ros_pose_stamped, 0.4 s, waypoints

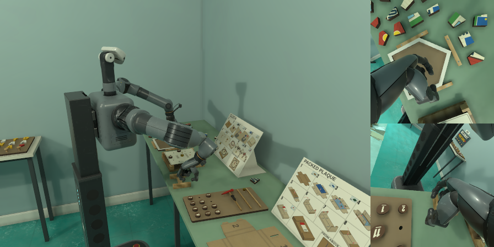R 343 -259 82, 2 1 -100, -67 74 -1, 15, tips 17 24 108, 26 68 109, 6 44 75, -13 41 66. L 601 355 108, 8 -71 -70, -8 -71 70, 14, tips 17 -25 107, 26 -68 109, 6 -44 74, -13 -40 67. Base. Camera -291 -1381 830, 46 83 -32, 87 -49 -2
right_pose: {position: {x: 0.3430, y: -0.2592, z: 0.0819}, orientation: {x: -0.361, y: 0.933, z: 0.000, w: 0.012}}
right_gripper: {position: 0.0153}
right_thumb: {thumb_x: 0.0174, thumb_y: 0.0242, thumb_z: 0.1079}
right_index: {index_x: 0.0259, index_y: 0.0682, index_z: 0.1089}
right_middle: {middle_x: 0.0056, middle_y: 0.0438, middle_z: 0.0746}
right_ring: {ring_x: -0.0132, ring_y: 0.0407, ring_z: 0.0664}
left_pose: {position: {x: 0.6011, y: 0.3547, z: 0.1077}, orientation: {x: 0.923, y: -0.024, z: 0.052, w: 0.381}}
left_gripper: {position: 0.0144}
left_thumb: {thumb_x: 0.0170, thumb_y: -0.0250, thumb_z: 0.1073}
left_index: {index_x: 0.0259, index_y: -0.0677, index_z: 0.1085}
left_middle: {middle_x: 0.0056, middle_y: -0.0441, middle_z: 0.0744}
left_ring: {ring_x: -0.0131, ring_y: -0.0402, ring_z: 0.0667}
base: {forward: 0.0000, left: 0.0000, turn_left: 0.000}

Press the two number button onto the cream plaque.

right_pose: {position: {x: 0.3217, y: -0.3082, z: 0.0338}, orientation: {x: -0.385, y: 0.923, z: -0.002, w: 0.008}}
right_gripper: {position: 0.0155}
right_thumb: {thumb_x: 0.0168, thumb_y: 0.0247, thumb_z: 0.1076}
right_index: {index_x: 0.0259, index_y: 0.0683, index_z: 0.1089}
right_middle: {middle_x: 0.0056, middle_y: 0.0442, middle_z: 0.0742}
right_ring: {ring_x: -0.0133, ring_y: 0.0407, ring_z: 0.0665}
left_pose: {position: {x: 0.6013, y: 0.3548, z: 0.1075}, orientation: {x: 0.923, y: -0.024, z: 0.052, w: 0.380}}
left_gripper: {position: 0.0141}
left_thumb: {thumb_x: 0.0169, thumb_y: -0.0250, thumb_z: 0.1073}
left_index: {index_x: 0.0256, index_y: -0.0670, index_z: 0.1085}
left_middle: {middle_x: 0.0056, middle_y: -0.0442, middle_z: 0.0740}
left_ring: {ring_x: -0.0131, ring_y: -0.0402, ring_z: 0.0669}
base: {forward: 0.0000, left: -0.0001, turn_left: 0.000}
